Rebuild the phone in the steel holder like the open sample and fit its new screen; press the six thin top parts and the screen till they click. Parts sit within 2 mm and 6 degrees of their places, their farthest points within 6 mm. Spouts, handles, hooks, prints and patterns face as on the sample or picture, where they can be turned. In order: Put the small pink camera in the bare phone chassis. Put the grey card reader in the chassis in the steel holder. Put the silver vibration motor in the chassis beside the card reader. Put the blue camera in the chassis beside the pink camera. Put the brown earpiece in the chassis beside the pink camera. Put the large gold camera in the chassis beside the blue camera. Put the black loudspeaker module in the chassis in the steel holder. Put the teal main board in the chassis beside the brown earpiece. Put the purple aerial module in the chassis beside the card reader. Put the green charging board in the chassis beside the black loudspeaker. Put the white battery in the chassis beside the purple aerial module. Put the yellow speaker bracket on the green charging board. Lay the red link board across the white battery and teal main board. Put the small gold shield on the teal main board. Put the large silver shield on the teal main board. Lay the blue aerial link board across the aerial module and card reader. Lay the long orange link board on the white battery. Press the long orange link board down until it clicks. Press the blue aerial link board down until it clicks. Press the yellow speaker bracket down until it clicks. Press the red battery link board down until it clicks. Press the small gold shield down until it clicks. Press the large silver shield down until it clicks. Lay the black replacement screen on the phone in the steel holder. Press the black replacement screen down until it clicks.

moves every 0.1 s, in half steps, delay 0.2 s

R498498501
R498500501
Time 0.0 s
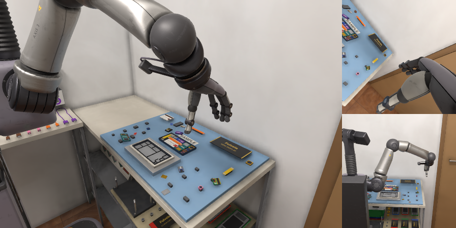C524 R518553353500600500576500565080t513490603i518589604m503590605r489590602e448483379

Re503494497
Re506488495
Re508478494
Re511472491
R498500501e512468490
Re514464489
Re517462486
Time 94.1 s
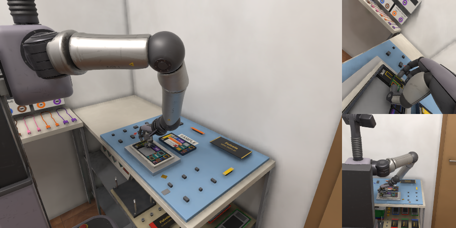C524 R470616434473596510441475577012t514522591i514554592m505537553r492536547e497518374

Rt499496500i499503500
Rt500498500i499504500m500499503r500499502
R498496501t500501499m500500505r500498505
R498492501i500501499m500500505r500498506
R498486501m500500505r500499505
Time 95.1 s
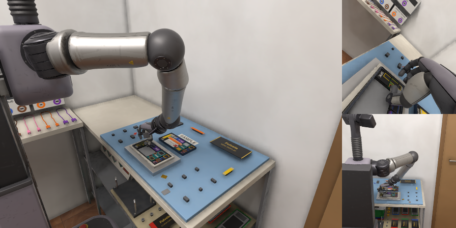C524 R470614434473596510441475577015t514520590i514558591m505537561r492534554e497517373

hold
hold
R500492510497504500500t499492500i499509500
R506486526494514499500t499488501i499512500
R517484564487538497500
R529486604482562494500
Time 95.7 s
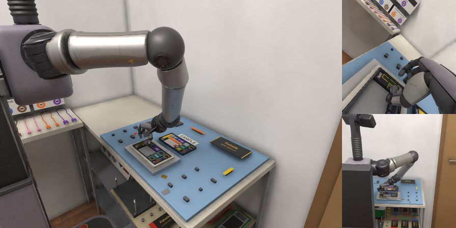C524 R470613435473596510441475577017t514519590i514560592m505537562r492534555e497516373

R541492643475586492500
R548496668473604489500
R553498682471614487500
R555498688474620485500
R553502690479620484500e468540659
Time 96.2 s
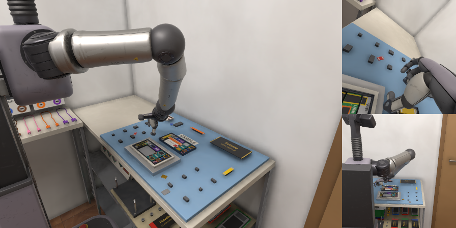C524 R477611456481598507480489597032t513508591i513570591m505537562r492534555e498515383

R552506685483618483500
R542518663487606485500
R530526633491586486500
R517530590497558490500
R508528550499534493500
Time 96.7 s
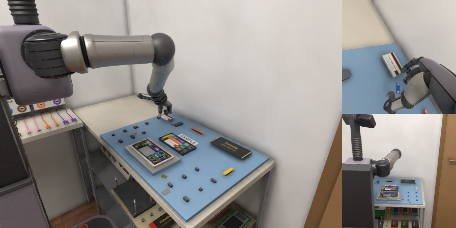C524 R490612493495600501558502582032t513508591i513570591m505537562r492534555e490522415

hold
R501508507
hold
hold
hold
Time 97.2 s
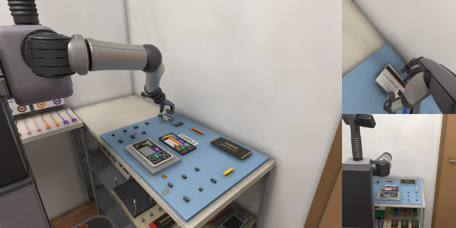C524 R493617505500600500577500563032t513508591i513570591m505537562r492534555e481530428

R498506501
R498512501
R498514501
R497510500
hold
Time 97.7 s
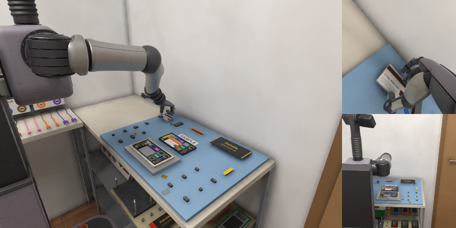C524 R493618505500600500577500563032t513508591i513570591m505537562r492534555e481531429

hold
hold
Rt500504499i500495500
Rt500505499
hold
Ri500499500
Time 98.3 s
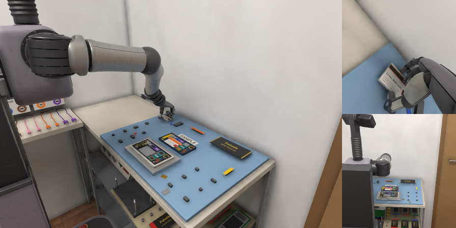C524 R493620505500600500577500563030t513510591i513568592m505537562r492534555e480532429

R500500500t500504500i500496499m500500499r500500499
Rm500500498r500500498
R500496500t500504499i500495499m500500497
R498482501r500500497
R499464498t500505499m500500497e512478490
R497454490i501494498e520470481
R492454475t500505499i501493498m500500498r500501498
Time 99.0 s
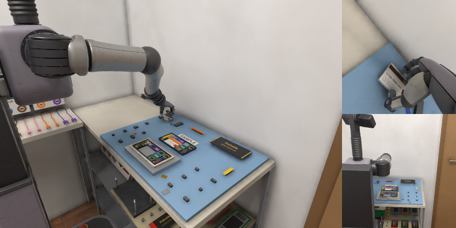C524 R493619505500600500577500563027t513512591i513567592m505537559r492534553e480531429

R487464441498500501500
R478474404t500507499i501492498m500500498r500500498
R471484365498500504500i501491498m500500498r500501498
R465492339t500509498i501490497m500500498e557468387
R462496323499500506500
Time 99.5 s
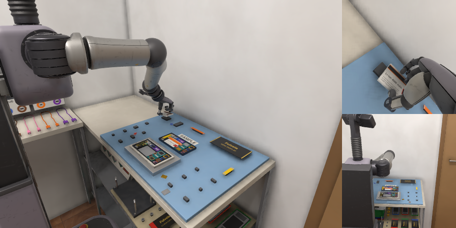C524 R491611498500600500577500563027t513513591i513567592m505537557r492535550e487524422

R460498317499500506500m500501498r500501498
R460498317498500507500
R460498317e521494353
R459498319497502505500e509500345
R458500324497502505500e495504335
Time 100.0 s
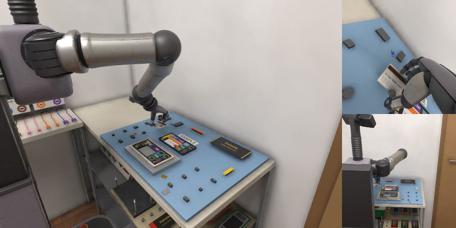C524 R484610463497600500577503563027t513512591i513567592m505538554r492536547e497518397

R463504346
R467510376498500504500
R478514420
R487514456
R493510482
